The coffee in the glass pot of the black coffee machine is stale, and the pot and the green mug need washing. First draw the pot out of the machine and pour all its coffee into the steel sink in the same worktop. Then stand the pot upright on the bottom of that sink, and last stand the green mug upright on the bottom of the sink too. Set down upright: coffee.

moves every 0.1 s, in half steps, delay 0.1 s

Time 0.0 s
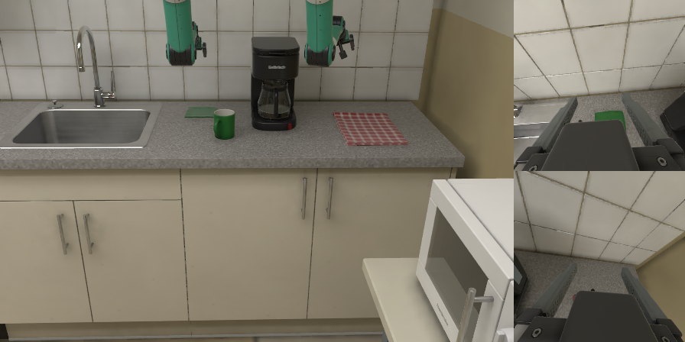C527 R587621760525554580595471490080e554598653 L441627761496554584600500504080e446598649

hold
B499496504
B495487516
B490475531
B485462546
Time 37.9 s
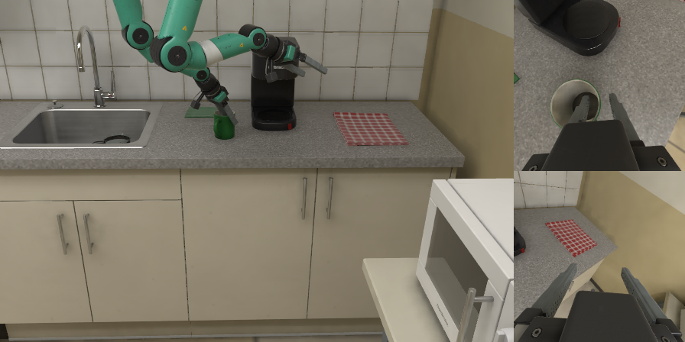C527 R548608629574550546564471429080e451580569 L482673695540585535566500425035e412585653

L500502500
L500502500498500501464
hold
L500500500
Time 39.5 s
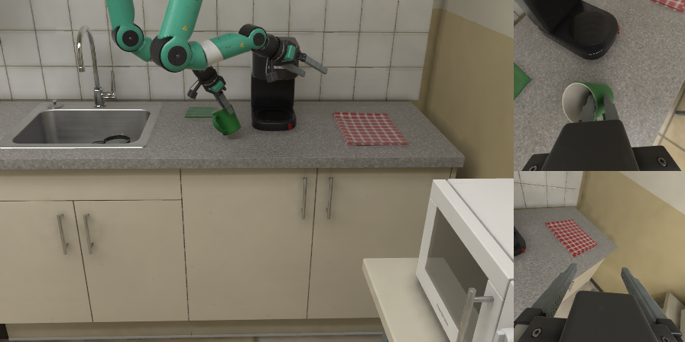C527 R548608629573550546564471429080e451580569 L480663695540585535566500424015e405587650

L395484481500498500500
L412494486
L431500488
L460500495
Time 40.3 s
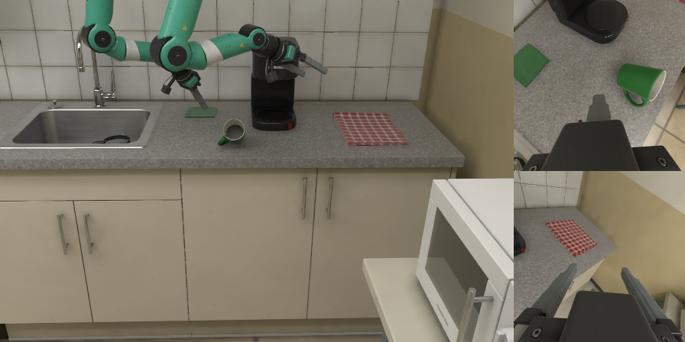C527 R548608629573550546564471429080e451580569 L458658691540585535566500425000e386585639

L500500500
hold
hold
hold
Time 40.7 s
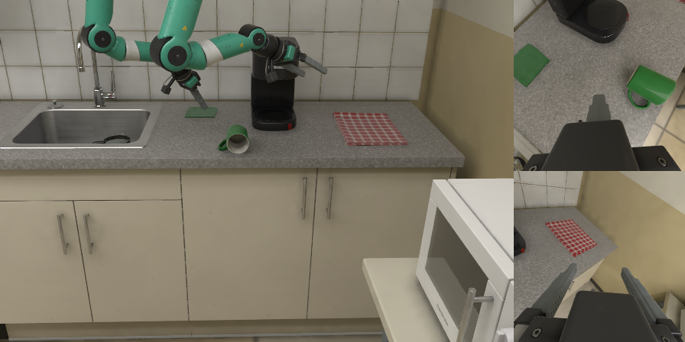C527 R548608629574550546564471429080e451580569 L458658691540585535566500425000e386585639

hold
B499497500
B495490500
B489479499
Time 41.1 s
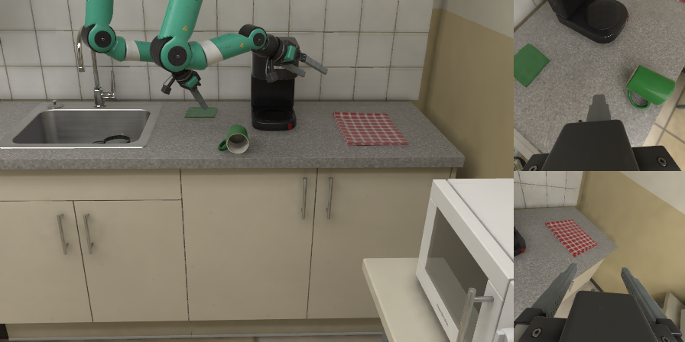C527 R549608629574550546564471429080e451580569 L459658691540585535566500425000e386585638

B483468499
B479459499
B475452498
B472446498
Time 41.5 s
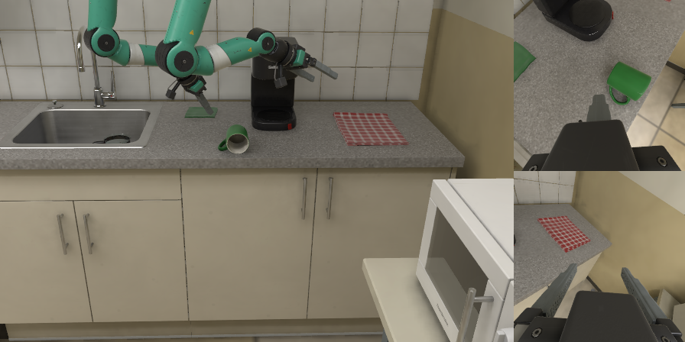C527 R555608614574550546564471429080e457580556 L466658676540585535566500425000e392585626

B470443498
B469441498
B470442498
B471444498
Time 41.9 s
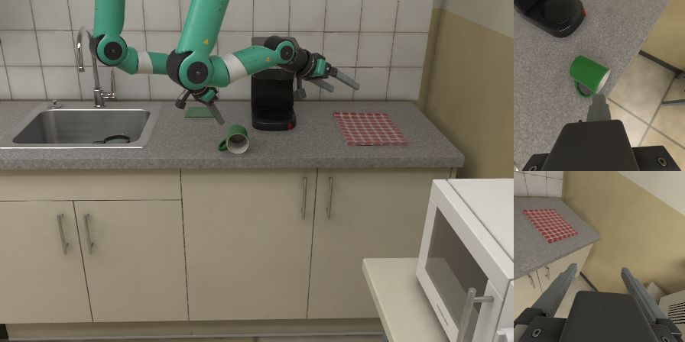C527 R567608587574550545563471429080e467580531 L478658650540585535565500424000e403585601

B474449499
B477455499
B481463499
B485473499
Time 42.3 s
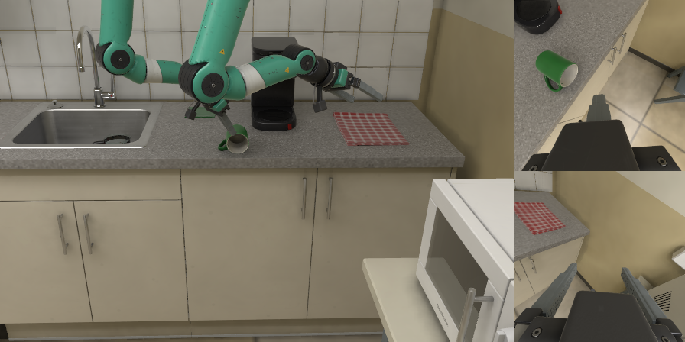C527 R577608565574550545563471428080e478580508 L488658628540585535565500424000e413585579

B491483499
B496493500
hold
hold
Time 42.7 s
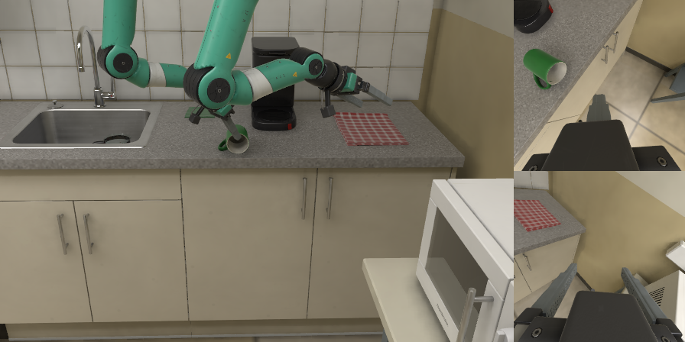C527 R579608558574550545563471428080e481580500 L491658621540585535565500424000e417585570

hold
hold
hold
R500502500 L500502500
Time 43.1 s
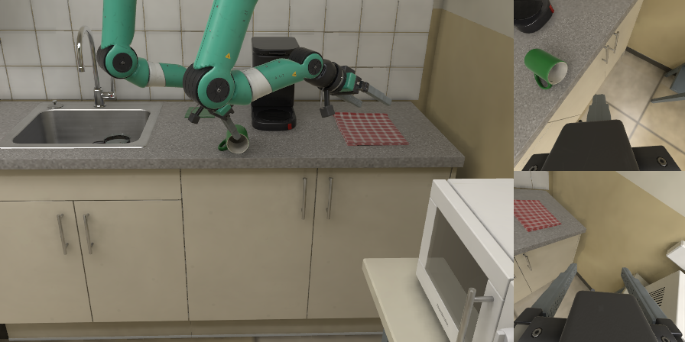C527 R579608559574550545563471428080e481580500 L490658622540585535565500424000e417585570

R500512500e500512500 L500512500e500512500
R500524500e500526500 L500524500e500526500
R500540500e500542500 L500540500e500542500
R500552500e500550500 L500552500e500550500
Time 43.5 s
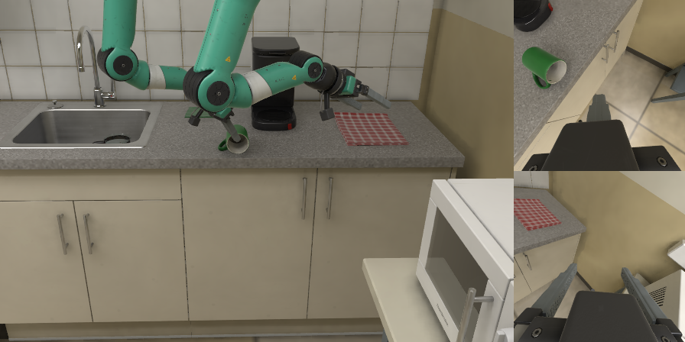C527 R579611559574550545563471428080e481582500 L490661622540585535565500424000e417587570

R500564500e500554500 L500564500e503554501
R500564500e500554500 L500564500e504554503
R500560500e500552500 L500560500e503554501
R500556500e500552500 L500554500e500552500
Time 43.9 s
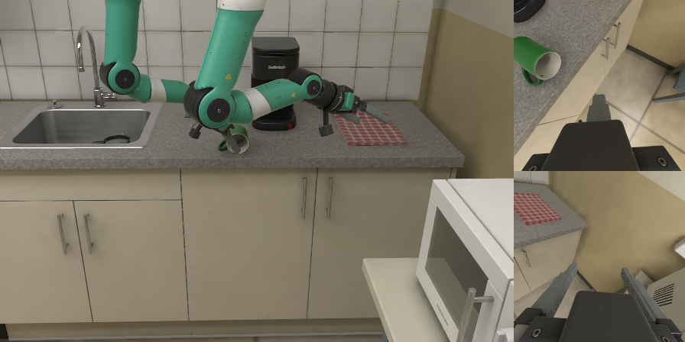C527 R579620559574550545563471428080e481591500 L490670622540585535565500424000e417596570

R500552500e500552500 L500550500e500552500
R500550500e500552500 L500550500e500552500
R500550500e500552500 L500552500e500552500
R500552500e500552500 L500554500e500552500
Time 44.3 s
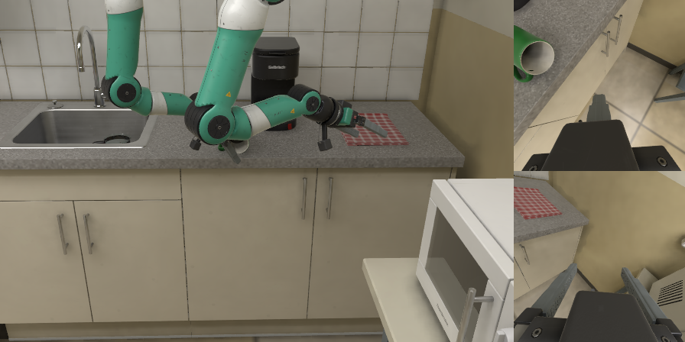C527 R579630559574550545563471428080e481599500 L490680622540585535565500424000e417604570

R500552500e500552500 L500552500e500552500
R500552500e500552500 L500550500e500552500
R500550500e500552500 L500550500e500552500
R500550500e500552500 L500550500e500552500
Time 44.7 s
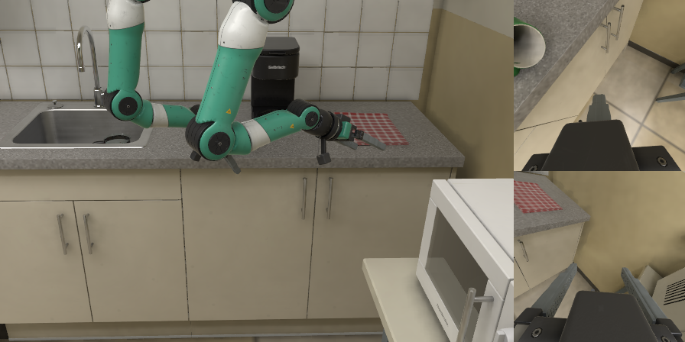C527 R579639559574550545563471428080e481608500 L490689622540585535565500424000e417613571

R500550500e500552500 L500552500e500552500
R500550500e500552500 L500550500e500552500
R500542500e500552500 L500542500e496552497
R500530500e500544500 L500530500e496542497
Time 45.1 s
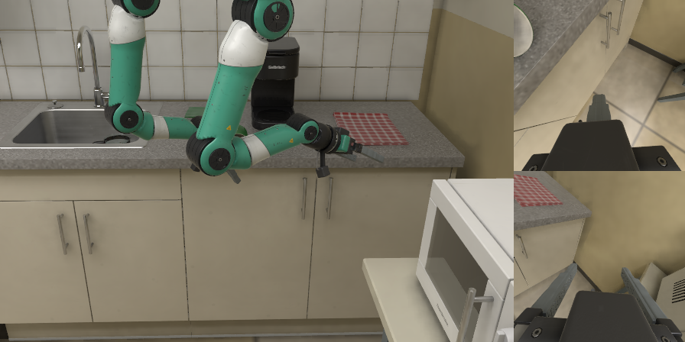C527 R579648559574550545563471428080e481617500 L490698622540585535565500424000e417622571

R500516500
hold
hold
L500502500501500502535
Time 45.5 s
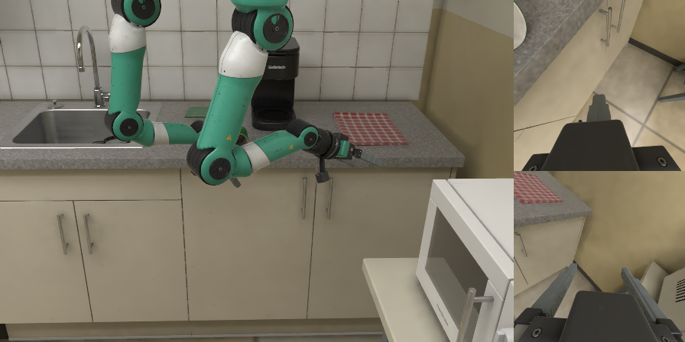C527 R579650559574550545563471428080e481623500 L490701622540585535565500424000e417628570

L498500501506504503500
L497496504513510507500
L495492507520518512500
L494488510527522515500
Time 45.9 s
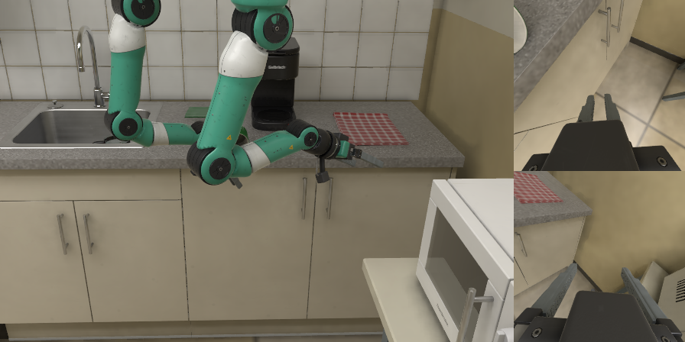C527 R579650559574550545563471428080e481623500 L490700622539584537562505422025e416627570

L495486512532524516500
L495484516535524517500
L498480517535524517500
L499478519535524517500
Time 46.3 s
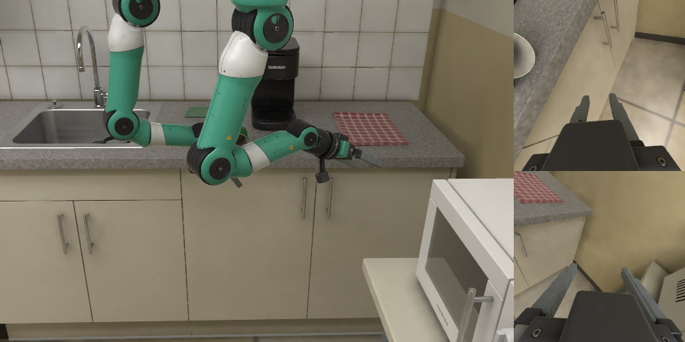C527 R579650559574550545563471428080e481623500 L489698624537580547550525417035e415627571

L500474521536522514500
L501474522536522514500
L504472523538522515500
L504470523538522515500
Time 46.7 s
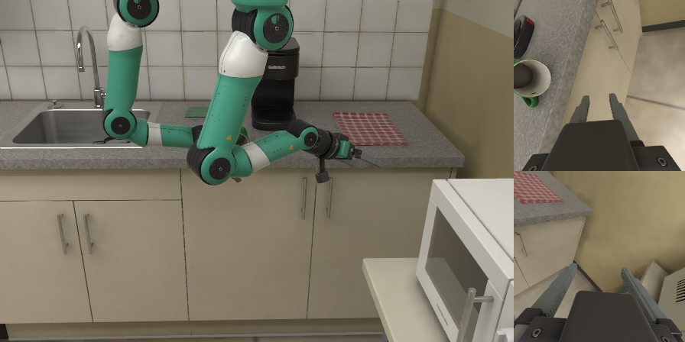C527 R579650559574550545563471428080e481623500 L489694628537573558535547419035e413627572

L507466524538520515500
L507464524540518514500
L508464526540516514500
L508464527540516514500
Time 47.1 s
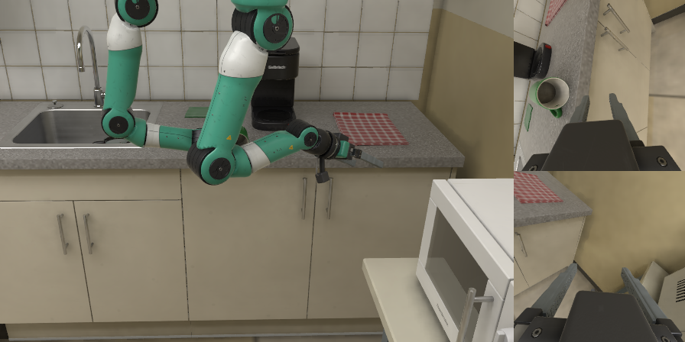C527 R579650559574550545563471428080e481623500 L490688632539561569521567429035e412627573

L510462526540516514500
L510460526542514513500
L510462526542514513500
L511462528542512513500
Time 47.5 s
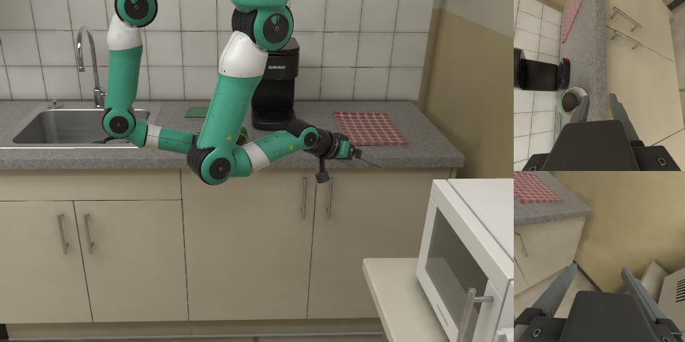C527 R579650559574550545563471428080e481623500 L492681636541547578509583445035e413627574

L509462529542510513500
L509462532542508513500
L505466534542506513500
L503472537543504515500
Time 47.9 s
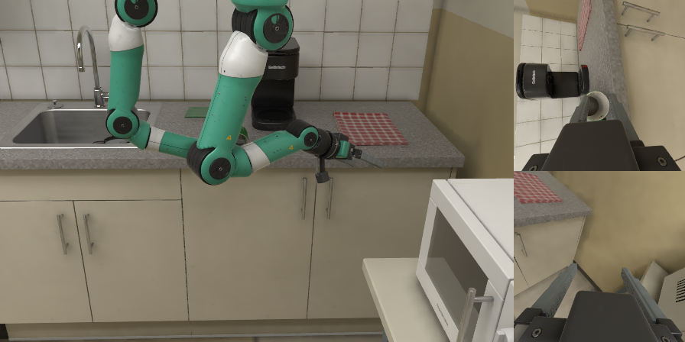C527 R579650559574550545563471428080e481623500 L493675641543530585499594467035e415627575

L498478542544502517500
L494484547539500517500
L491490544531498515500
L489498538523496512500
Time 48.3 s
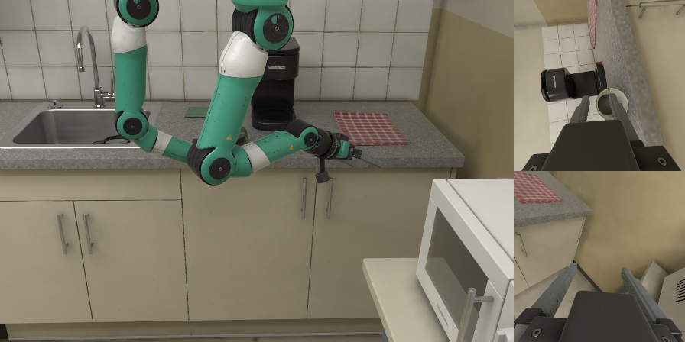C527 R579650559574550545563471428080e481623500 L493672649542513590490599491035e420628575

L491500525
L495500512506498503500
L497500504
hold
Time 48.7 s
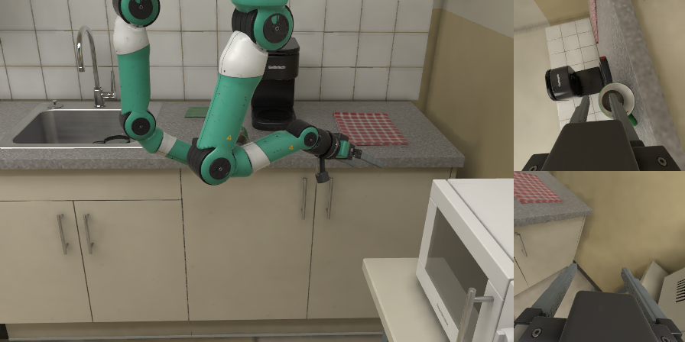C527 R579650559574550545563471428080e481623500 L492671653540507591486599498035e424629576

hold
L499500523
L499500547
L496500571
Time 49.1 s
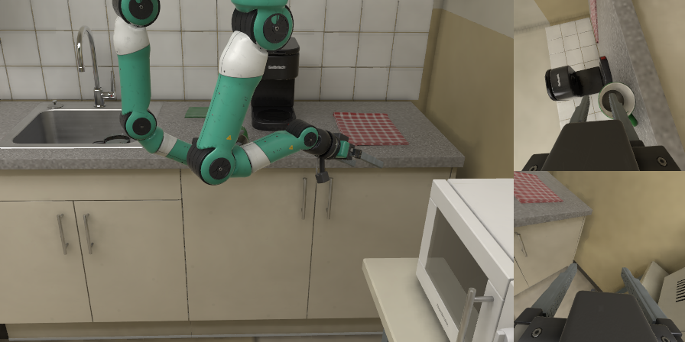C527 R579650559574550545563471428080e481623500 L492671655540507591486599499035e425629576

L496500578
L492500564
L495500544499500503500
hold
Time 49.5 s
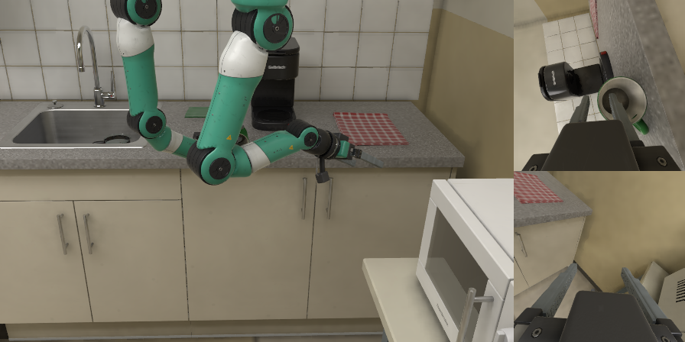C527 R579650559574550545563471428080e481623500 L491671666540507591486599499035e430629578

hold
hold
L498500501500500500465
hold
hold
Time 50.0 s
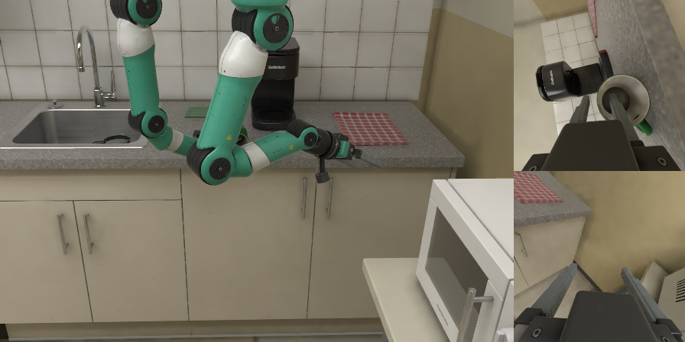C527 R579650559574550545563471428080e481623500 L491671668540508591485599498035e431629579

hold
hold
hold
hold
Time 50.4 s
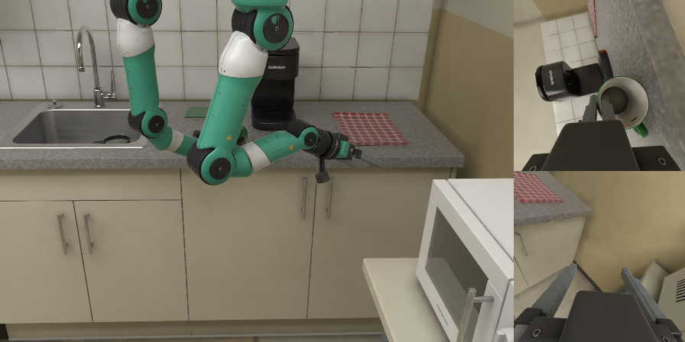C527 R579650559574550545563471428080e481623500 L491671668540508591485599498007e431629579

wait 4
L501496502
hold
hold
hold
L501490502502500499500
L500480504
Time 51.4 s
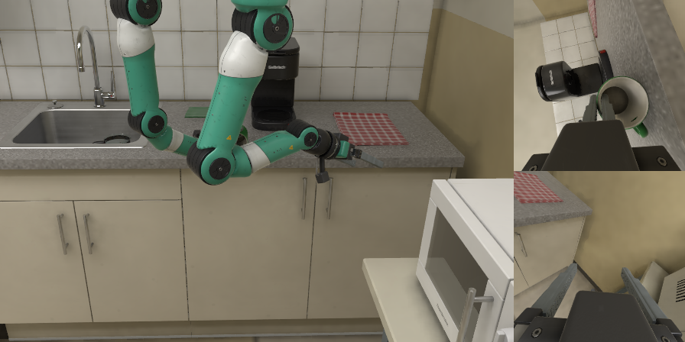C527 R579650559574550545563471428080e481623500 L491671668540508591485599498007e431629579

L498454513501498497500
L492434518500496496500
L486428519498490488500
L477438515494484481500
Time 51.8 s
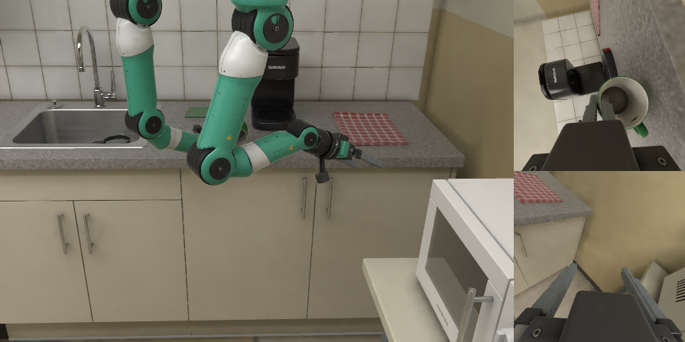C527 R579650559574550545563471428080e481623500 L491665670540508591486599497007e429629577

L472458511489478476500
L468476509486474476500
L473488506487476482500
L479494503489482488500
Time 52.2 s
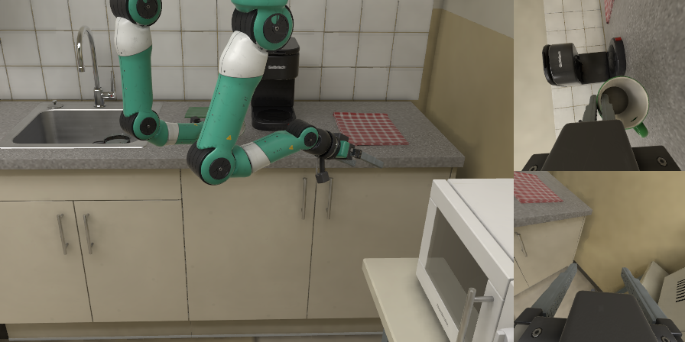C527 R579650559574550545563471428080e481623500 L486657672530510595499600490007e426629575

hold
L494498501498496497500
hold
hold
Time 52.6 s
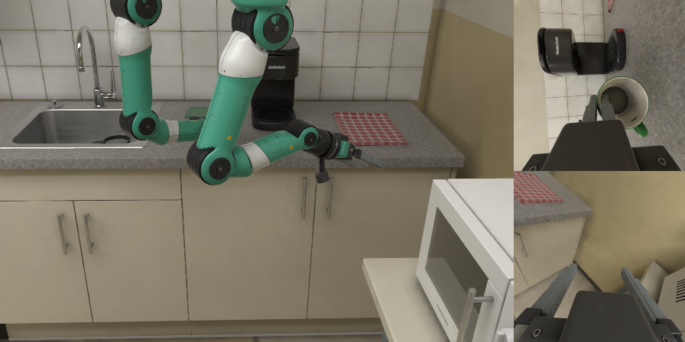C527 R579650559574550545563471428080e481623500 L483657673523513596505599485007e426629575

hold
B500501500
B501505502
L500498500 B502512506
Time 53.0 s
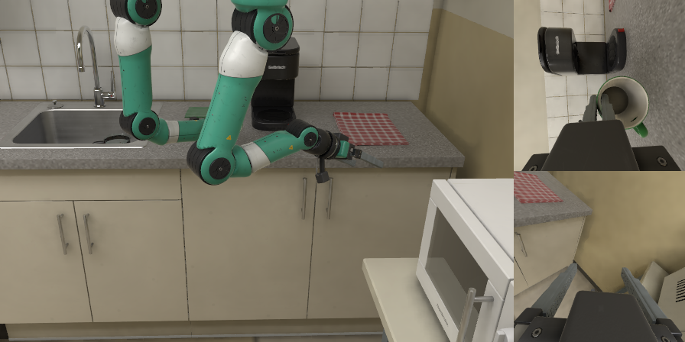C527 R579650559574550545563470428080e481623500 L483657673523513596506599485007e426629575

B503520511
B504528516
B505536520
B506544524
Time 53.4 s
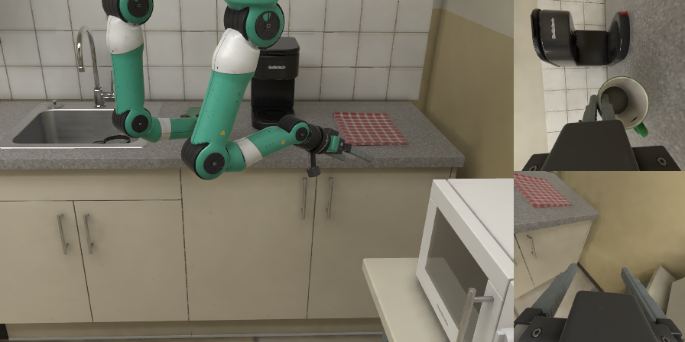C527 R572650570572550547566470431080e477623506 L472657680519513597506599485007e420629580

B507551527
B508556530
B508560533
B508565536
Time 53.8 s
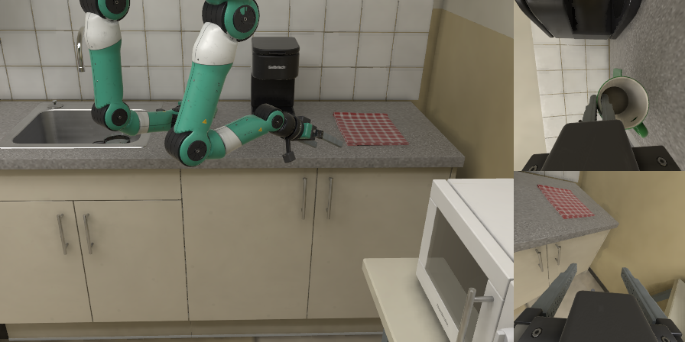C527 R554650595568550553571471436080e466623522 L445657696511513599507599486007e403629591

B508568537
B509570538
B509571539
B509571539
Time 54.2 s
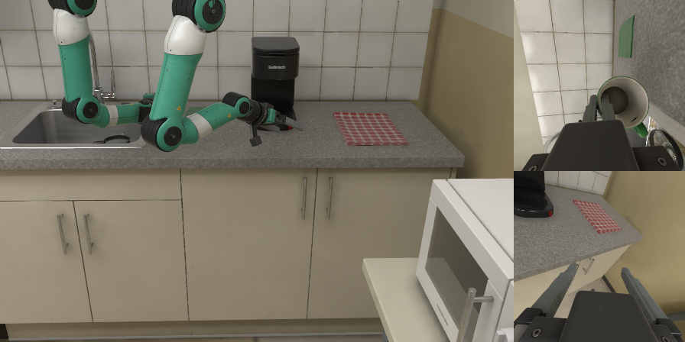C527 R527650625562550561578470445080e448623542 L408657714500513599509599487007e378629604

B508570538
B508568537
B508565535
B508560533
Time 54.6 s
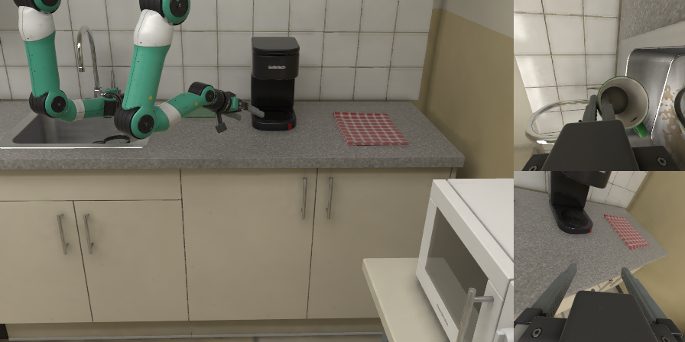C527 R497650652555550567584471454080e427623561 L367657727489513598510599488007e350629614

B507555531
B507550528
B506544524
B505536520
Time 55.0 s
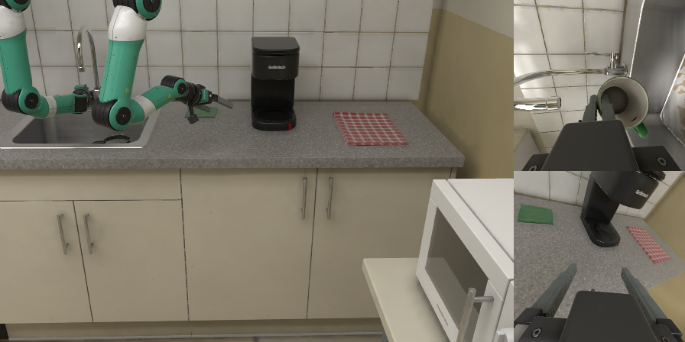C527 R471650671548550572587471462080e409623575 L335657734480513597511599489007e327629620

B504528515
B503521511
B502513507
hold
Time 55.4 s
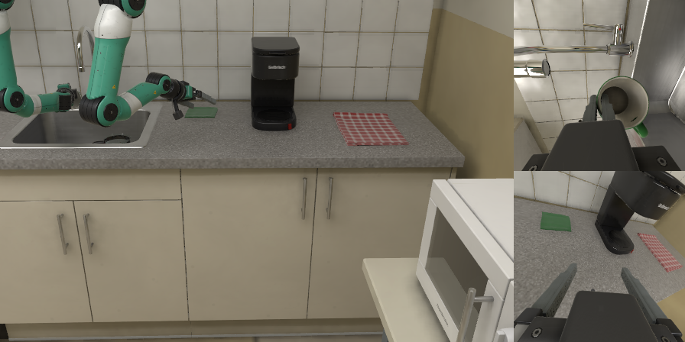C527 R458650679545550574589471465080e398623581 L320657736476513596512599489007e315629623

hold
L496506500497498495500 B500500500
L488514502491496489500
L478524506486494478500
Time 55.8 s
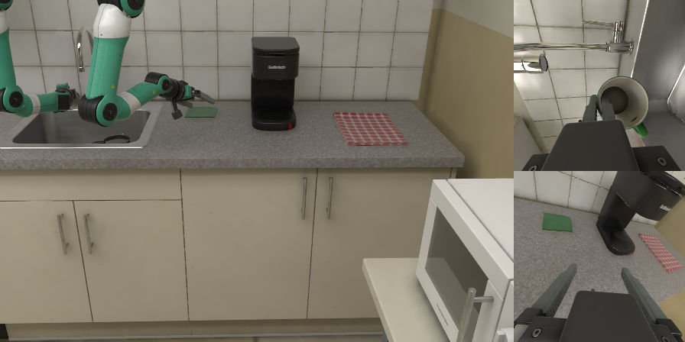C527 R457650679545550574589471466080e397623582 L319657736475515596513598488007e314629623

L475532505482490471500
L471536505480486465500
L469540506481484462500
L471542505483484461500
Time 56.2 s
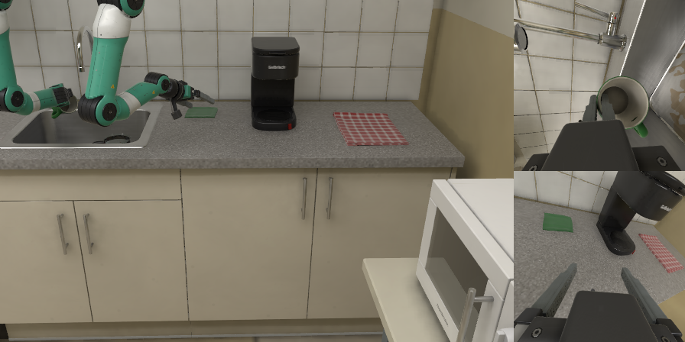C527 R457650679545550574589471466080e397623582 L314663737473530592531593479007e314629624

L471542502484482463500
L473542501484482463500
L475544500484480463500
L477544499484480463500
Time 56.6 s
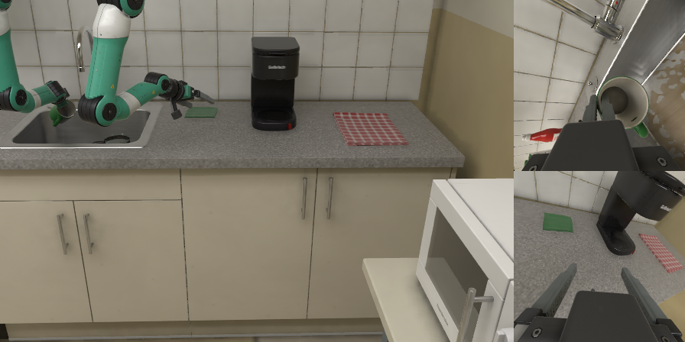C527 R457650679545550574589471466080e397623582 L309671738473545585553581475007e315629626

L477546497485478465500
L479546496485478465500
L483546494484478463500
L484544493484478463500
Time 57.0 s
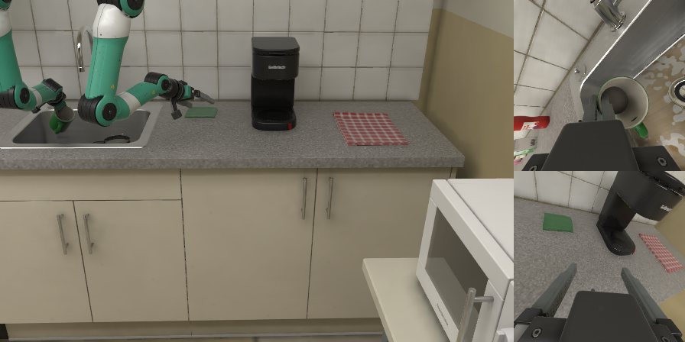C527 R457650679545550574589471466080e397623582 L306679737474558577572565476007e316629630

L488544491484478463500
L490544490483478466500
L493542488482478464500
L495540487482476464500
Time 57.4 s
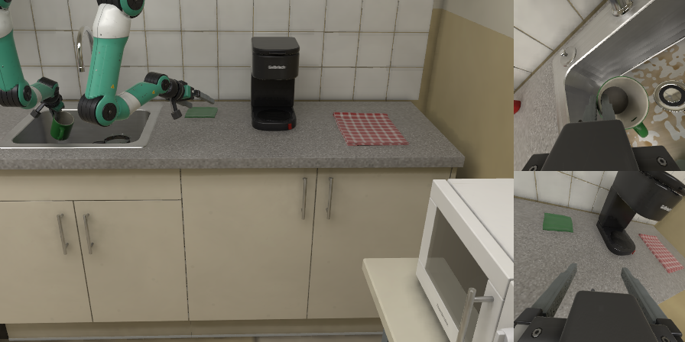C527 R457650679545550574589471466080e397623582 L304687736478571567587545480007e316629634

L498538488482476464500
L499540487483478466500
L501542486483478466500
L505546484482478464500
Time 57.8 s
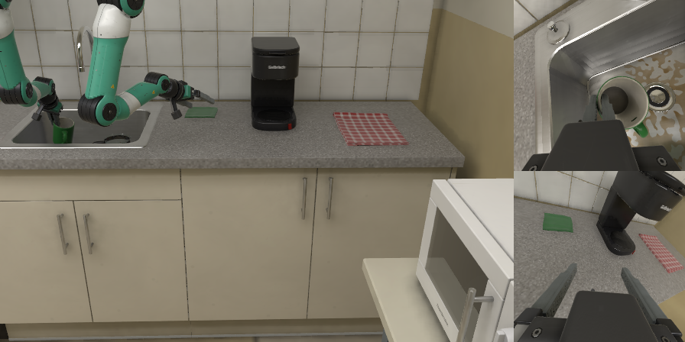C527 R457650680545550574589471466080e397623582 L303694733486581557596525489007e315628639

L507552484482478464500
L508566486484480468500
L508578489485484474500
L505576493491490484500
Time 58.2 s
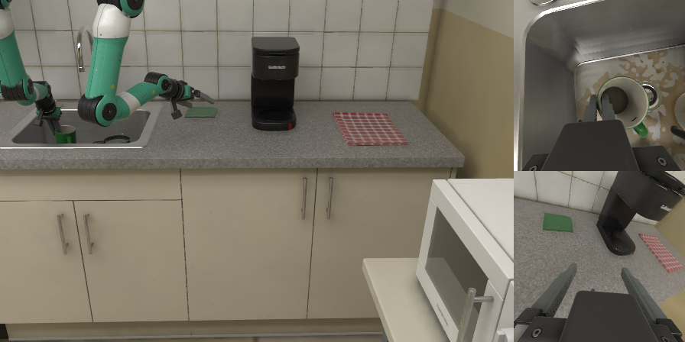C527 R457650679545550574589471466080e397623582 L304704731496588547600504500007e313627645

L503564496
L501546497498498497500
L499528498
L500514500
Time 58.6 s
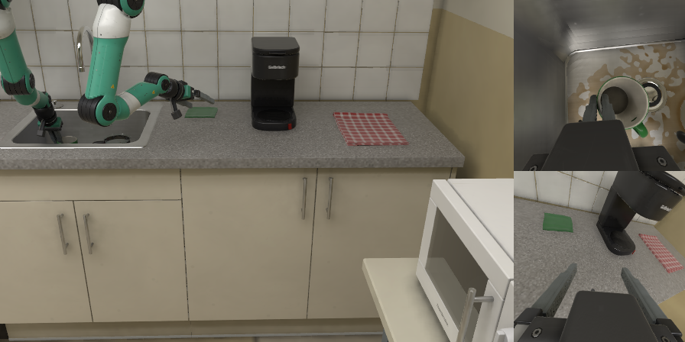C527 R457650679545550574589471466080e397623582 L305715730499590544600499504007e312625653

hold
hold
hold
hold
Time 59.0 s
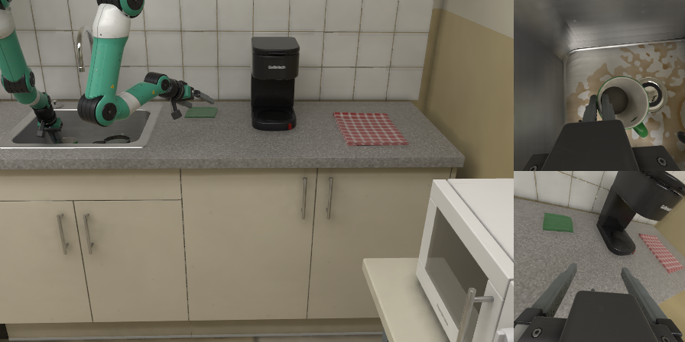C527 R457650680545550574589471466080e397622582 L305716731500590543600498503007e311624655

L502498499500500500500
hold
hold
hold
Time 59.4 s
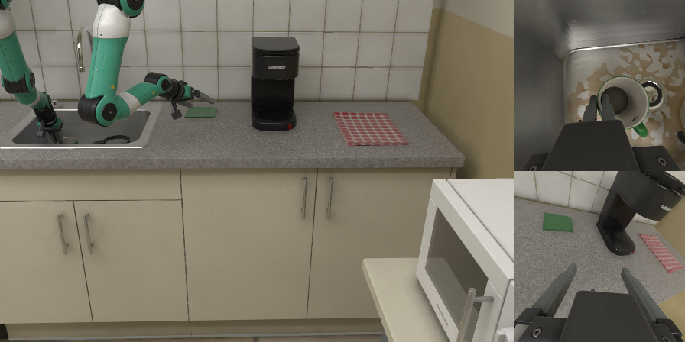C527 R457650679545550574589471466080e397623582 L305715730500590543600498503007e312624655

hold
L498500501500500500525
L498502501
L500504500
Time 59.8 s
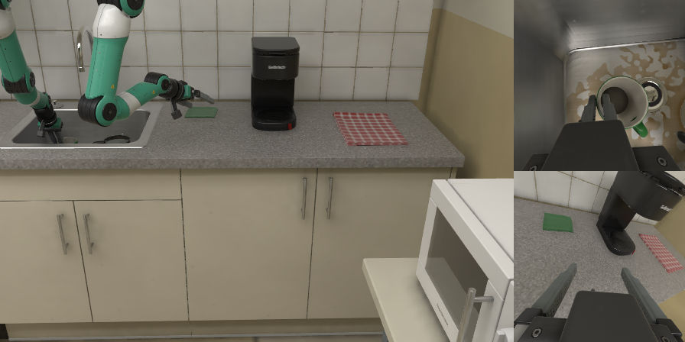C527 R457650680545550574589471466080e397623582 L305715731500590543600499503018e312624655

hold
hold
hold
L499498498
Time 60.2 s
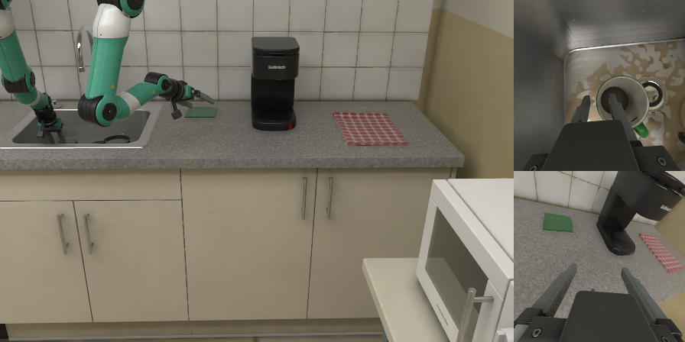C527 R457650680545550574589471466080e397623582 L305716730500590543600499503032e312624655

L499486498
L500470500503500501500
L501446502
L500426504507500501500
